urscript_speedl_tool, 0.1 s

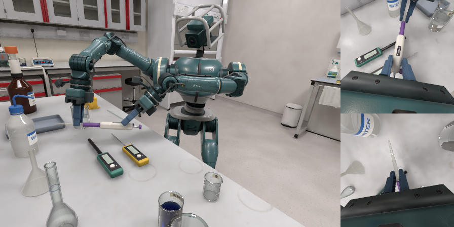R -320 286 624, -6 97 -24, -3 24 97, 11. L -148 276 630, -70 68 -20, -2 26 97, 25. Camera 372, 2 35 94, 100 -5 0

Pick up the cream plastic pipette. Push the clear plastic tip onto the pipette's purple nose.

speedl(in_tool([-0.001, 0.000, 0.000, 0.01, 0.03, 0.03]), a=5) # right
rq_move(255) # right
speedl(in_tool([0.000, 0.000, 0.000, 0.00, 0.00, 0.00]), a=5) # left
rq_move(255) # left
